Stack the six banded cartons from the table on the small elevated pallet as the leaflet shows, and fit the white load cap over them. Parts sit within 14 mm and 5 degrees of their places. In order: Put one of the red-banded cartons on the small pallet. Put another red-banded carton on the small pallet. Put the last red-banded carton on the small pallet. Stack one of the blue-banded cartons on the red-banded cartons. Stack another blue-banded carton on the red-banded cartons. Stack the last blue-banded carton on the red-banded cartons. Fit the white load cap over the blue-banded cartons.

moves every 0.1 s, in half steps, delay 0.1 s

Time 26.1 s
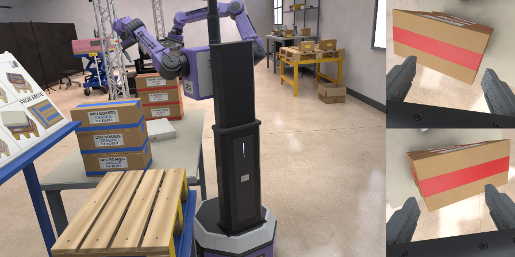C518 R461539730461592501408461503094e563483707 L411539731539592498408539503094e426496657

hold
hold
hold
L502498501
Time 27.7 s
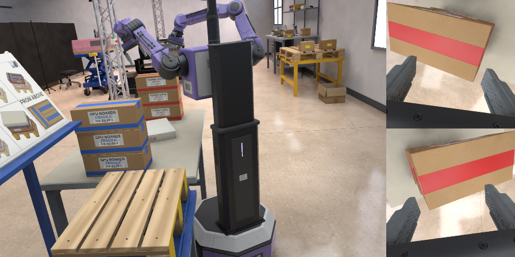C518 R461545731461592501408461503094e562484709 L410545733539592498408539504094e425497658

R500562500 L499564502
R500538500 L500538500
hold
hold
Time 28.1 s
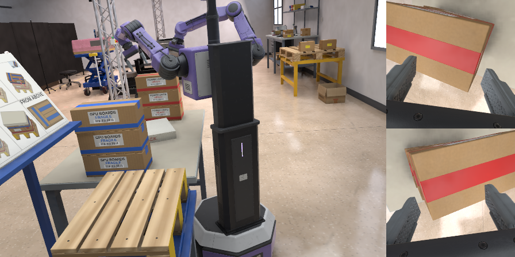C518 R460553731461592501408461503094e561485710 L410554733539592498408539504094e424498658

hold
hold
R501506498 L501504498
R499512497 L504512498
R499526497 L507526497
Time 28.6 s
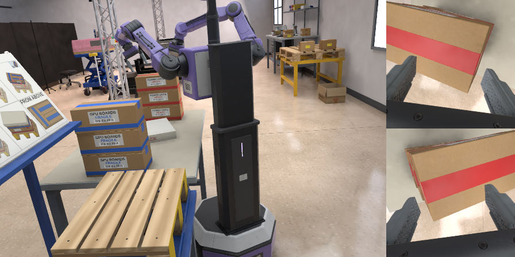C518 R460554731461592501408461503094e561486710 L410554733539592498408539504094e424498658

R497538498 L507538497
R493552500e488514514 L508550498
R490558501499500502500 L510558499
R488554500 L510554499
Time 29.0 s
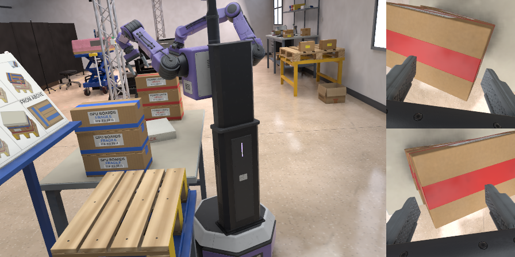C518 R460561731461592501408461503094e559487711 L412561733539592498408539504094e424498658

R490544501 L510544499
R491528499 L508528498
R490516501 L508516498
R484506499 L516508498
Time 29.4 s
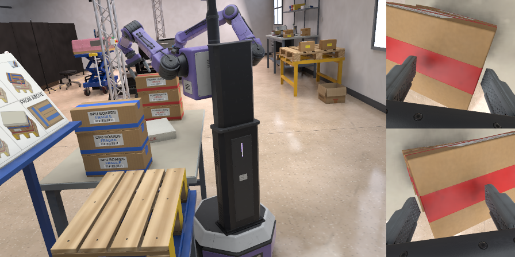C518 R458567731461592501408461503094e557489713 L413567733539592498408539504094e423498658

R476504501 L523502498
R476500501 L524500499
R476500501 L527500499
R476498501 L529498500
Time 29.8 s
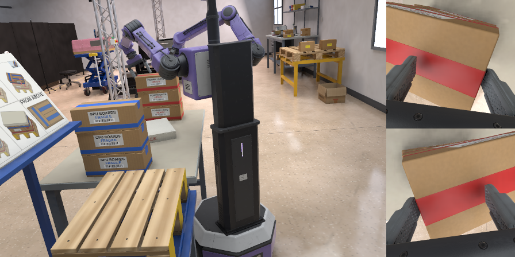C518 R457568731464593501407464504094e554490712 L414568733536593499407536504094e424497658

hold
R476496501
hold
hold
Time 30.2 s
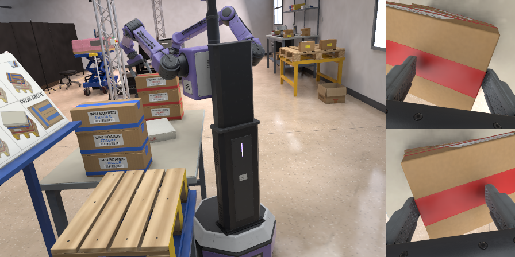C518 R457568731467594501406467504094e553490712 L414568733535594499406535504094e425496657

R476484501 L526486500
R478470500 L526472500
R478442500 L526444500499502490500
R479410498 L529414500
R483378496 L532386499
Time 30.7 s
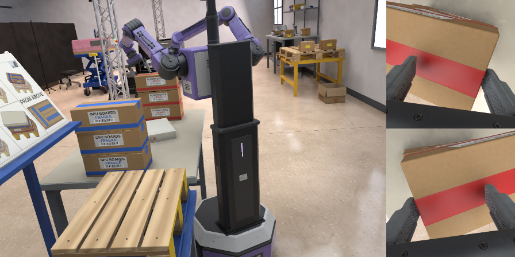C518 R456565732466594500406466503094e554489711 L413565733535594498406535503094e426495656

R484360495e519482486 L533368498
R482358495e516484487 L532368499
R481372497 L528380502
R481400497 L528406502
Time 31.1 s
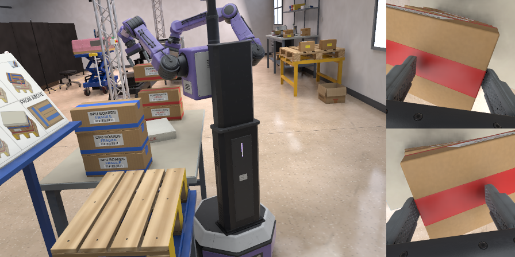C518 R456547731466594500406466503094e556487709 L414546732534594497406534502094e428493656

R481426497 L529430503
R482452495 L531456501
hold
hold
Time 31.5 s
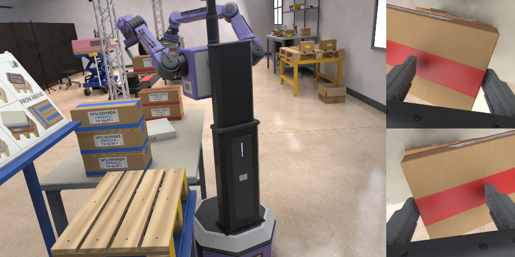C518 R456537732466594501406466502094e556486707 L413537732534594497406534502094e429493657

hold
hold
B499500501
B496500503
B490500506
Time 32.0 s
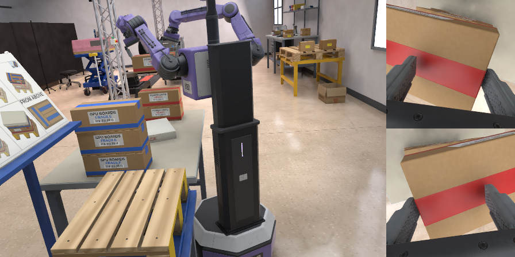C518 R456537732466594501406466502094e556486707 L413537732534594498406534502094e429493656

B485500509
B480500512
B475500515
B469500518
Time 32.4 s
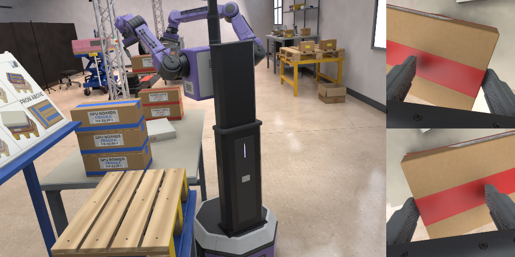C518 R455537723466594500406466499094e556486701 L413537722534594499406534499094e431493645

B465499522
L533488498 B461499525
L531488497 B456499528
R483482489 B451499529
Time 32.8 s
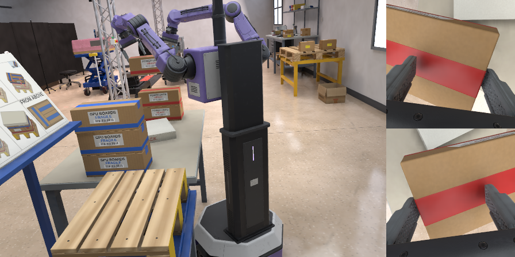C518 R456537704466594497406466493094e558486688 L413537700534594501406534493094e438493623

R486482488 B448499534
B444498536
L532488502 B440498540
B437498541
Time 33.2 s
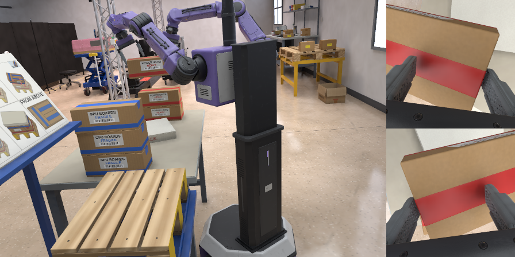C518 R459537676466594494408466483094e562486669 L417537668534594505408534483094e449493592

B435497542
R488484490 B432497544
B429497545
B427497546
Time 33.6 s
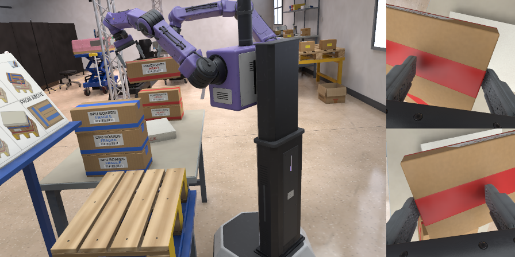C518 R466537641467594490410466472094e570486648 L425537628533594509411535472094e468493557

B426497548
B424497548
B423496549
R489484488 B423496551
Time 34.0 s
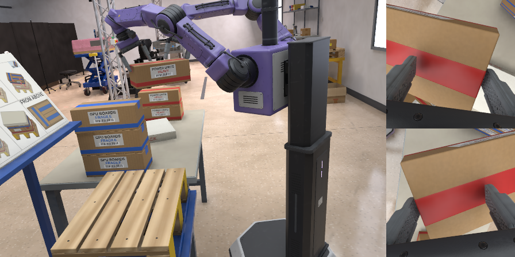C518 R479537604469594485415466460094e582486625 L441537586532594514415535459094e493493521

B423496549
B423496548
B423496549
B424496548
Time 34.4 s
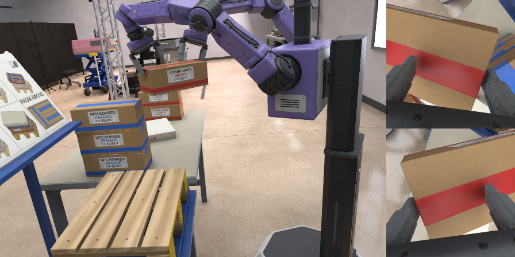C518 R499537568472594481422466447094e596486604 L464537543529594518422534447094e525493487

B425497547
B427497546
B428497546
B430497545
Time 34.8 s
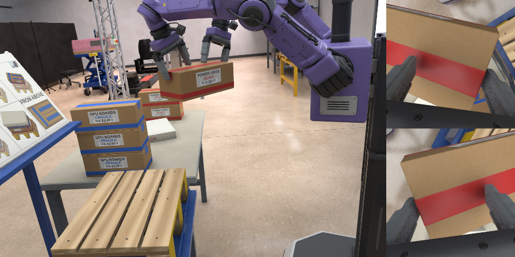C518 R523537536475594477430466437094e614486586 L491536508526594522430534437094e559493461

B433497543
B437497541
R492484487 B440497538
B443498535
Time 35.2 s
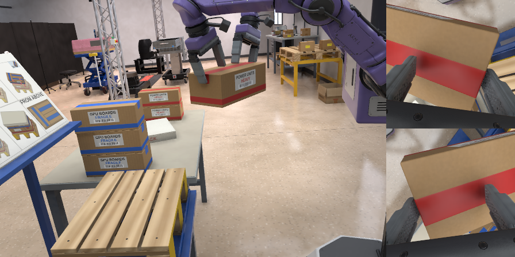C518 R547537511478594474439466429094e631486572 L520536478523594525439534429094e592493441

B446498533
B450498531
B454498529
B459498525
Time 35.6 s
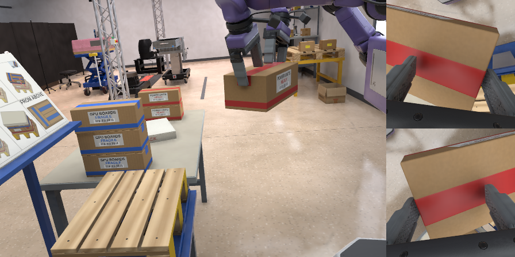C518 R569537494481594472446466423094e645486563 L545536458521594527447534423094e619493429

B463499521
B468499517
R493486488 L511490534 B473499514
L512490532 B478499512
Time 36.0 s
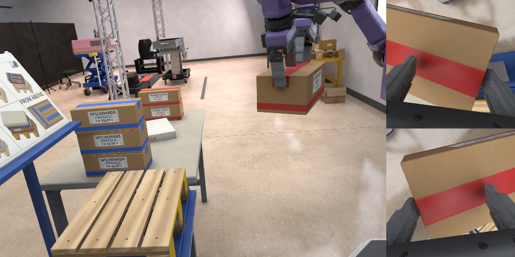C518 R584537483482594471452466419094e655486558 L563536446519594529452534419094e638493422

B483499508
B489499506
B494500503
hold
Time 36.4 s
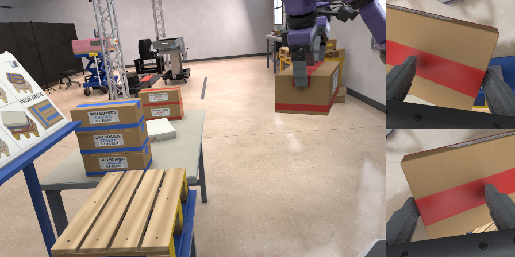C518 R591537480483594470454466418094e660486557 L571536442518594529454534418094e644493421

hold
hold
hold
hold
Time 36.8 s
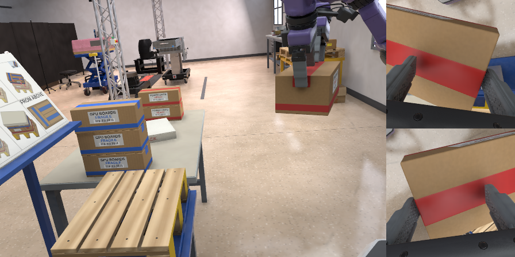C518 R591537480483594470454466418094e660486557 L570537443518594529454534418094e644493421

hold
hold
hold
R494484491488500507500 L516490534511500498500
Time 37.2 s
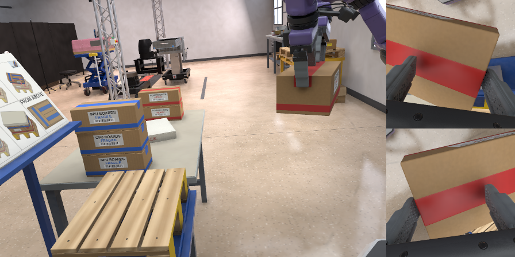C518 R591537480483594470454466418094e660486557 L570536442518594529454534418094e645493421

R494484501488496507500 L517490543511498498500
R490484522489490505500 L519490558511492498500
R484484542489484505500 L521488576511486498500
R479484565488478504500 L523488596511480498500
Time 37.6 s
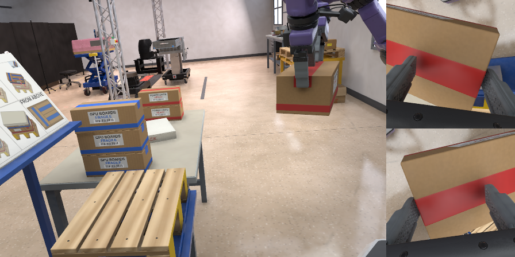C518 R590537483484594470457466417094e659486561 L571537445517594530457535417094e646491422

R473486581488474504500 L525488610511474498500
R472486589488470504500 L526488620510472499500
R474486591488468504500e482532579 L528488624510470499500
R474486591488468504500e480536573 L527488626510470499500
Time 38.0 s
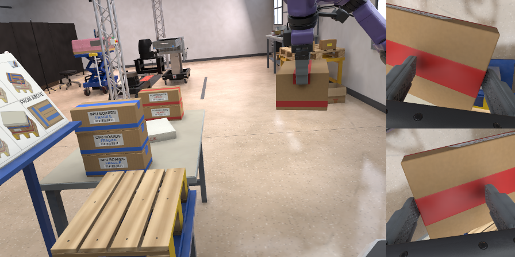C518 R586537498489594467470465411094e657489572 L573537458512594532470534411094e650486427

R475486589488468504500e482538567 L527486626510468499500
R474488586489466502500e483536556 L526486627512468500500
R475488584489466502500e482536548 L526488627512468500500
R477488583489466502500e482536541 L526488627512468500500
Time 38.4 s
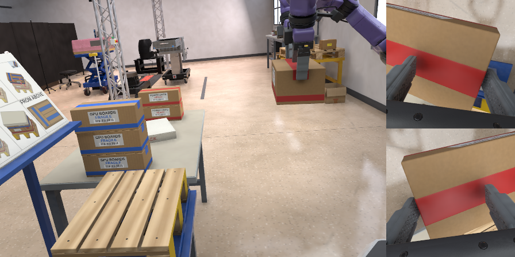C518 R581537516496594465487465407094e654495581 L575537473505594534487534407094e655482434

R479486579489468502500e482536534 L524488626512468500500
R481488569489470502500 L523486618512472500500
R484488557489474502500 L520486607512474500500
R491488535490480501500 L518486586511480502500
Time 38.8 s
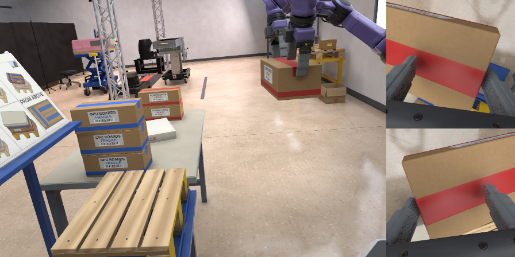C518 R577537532502594465503465407094e651500586 L578537489499594535503535406094e659480443

R497486515490486501500 L514486566511486502500
R503486495490490501500 L510486547
hold
R508486477
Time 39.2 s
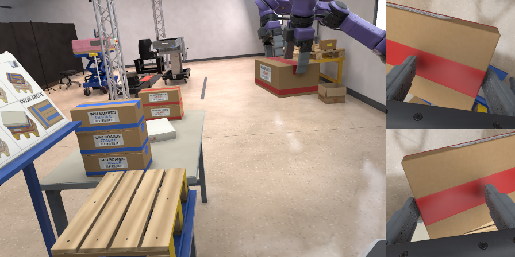C518 R574537539505594465510465407094e650502586 L579537496496594534511534407094e660480446

hold
hold
hold
L506486523 B503500500
B513500502
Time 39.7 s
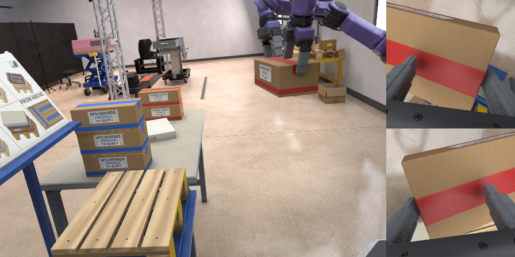C518 R574537539505594465510465407094e649502586 L579537496496594534511534407094e660480447

B528500506
B542500511
B552501514
B559501515
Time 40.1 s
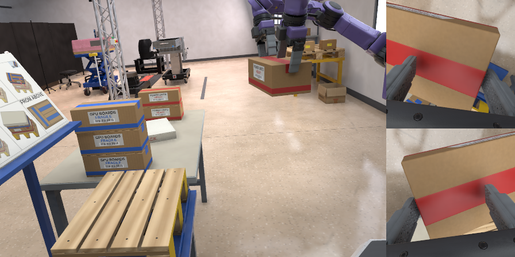C518 R562536538505594465512465407094e632502586 L568536496495594534512534407094e645480447

B563501514
B562501513
B557501512
B549501510
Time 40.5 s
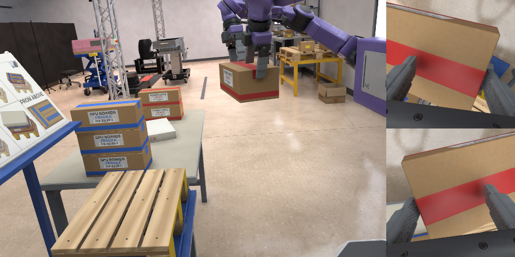C518 R533537533507594465515465408094e603502584 L541537491494594534516534407094e622480445

B538501507
B525501504
B512500501
B510500500
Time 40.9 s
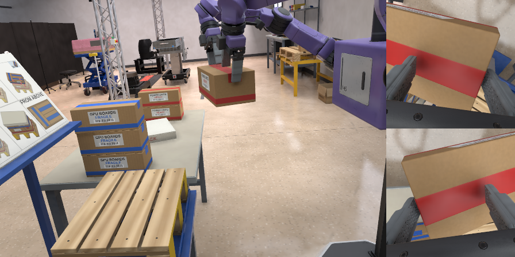C518 R517538530508594466517465408094e590502583 L525538488494594534518534408094e611480445

B520500503
B535501506
B548501510
B557501510
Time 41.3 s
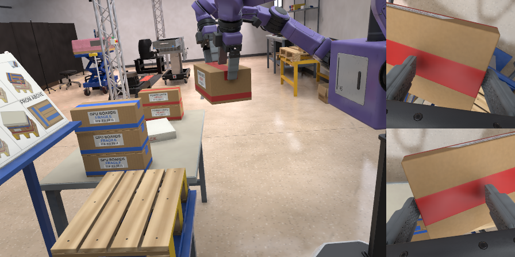C518 R510536529507594465519465408094e576502582 L519536487492594534519535408094e599480444

B562501511
B562501512
B559501511
B552501510
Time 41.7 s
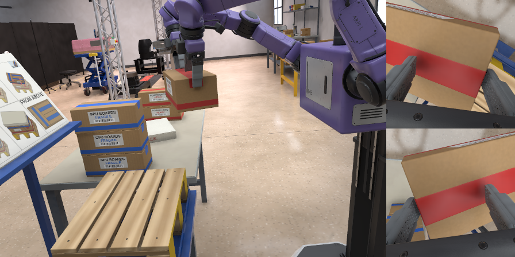C518 R481537523509594466522465409094e547502578 L491537481492594534522534409094e575480441

R517484475 B542501508
B529500505
B514500501
B509500501
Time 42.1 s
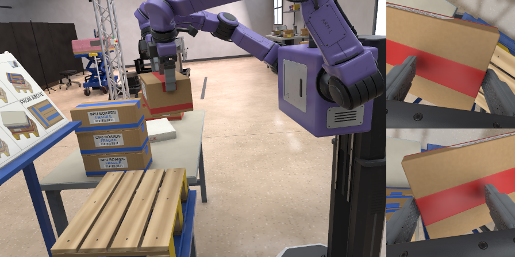C518 R463538518511594466524465409094e533502576 L474538477492594534524534409094e563480439

B516500504
B531501507
B544501509
B555501510
